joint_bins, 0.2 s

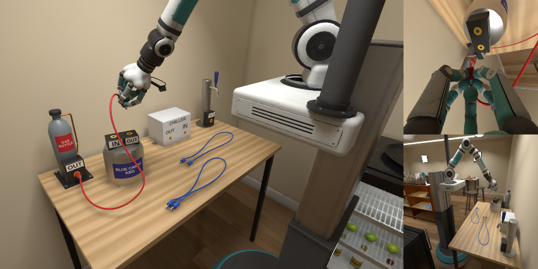R joints -29 28 119 129 7 161, 581 313 346, 49 37 -79, -25 93 28, 18, tips 0 -20 145, 19 -6 147, 6 8 145, 12 -17 93, -10 -3 144. Torso joints 924. Base. Camera -162 668 606, 61 -65 -45, -71 -70 5

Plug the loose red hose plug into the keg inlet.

129 144 120 157 146 124 5 128 128 128 128 128 128 128 128 128 128 128 128 128 128 128 128 128 128 128
